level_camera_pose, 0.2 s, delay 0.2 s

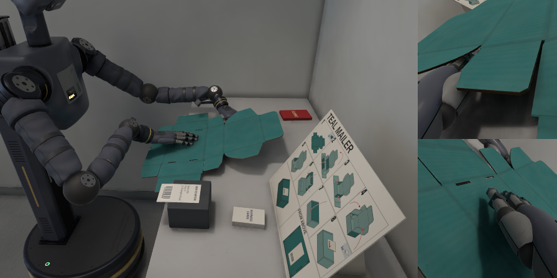R -148 668 1031, 31 94 12, 87 -33 36, 31, tips 55 104 75, 27 144 96, 4 156 98, -18 147 95, -40 122 87. L 91 664 1158, 20 91 -37, -43 42 80, 29, tips 56 -104 74, 26 -143 97, 5 -153 102, -17 -145 98, -40 -122 87. Base. Camera 1380, -1 51 86, 100 1 0
R463667508531594512587467536031t500500500i500500500m500500500r500500500l500500500 L523666539520591463457542580029t500500500i500500500m500500500r500500500l500500500 B500500500

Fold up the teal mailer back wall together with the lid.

R463671508529595511588469536029i499499501m499497504r500497503l500502497 Lt499500500m500501501l500498497
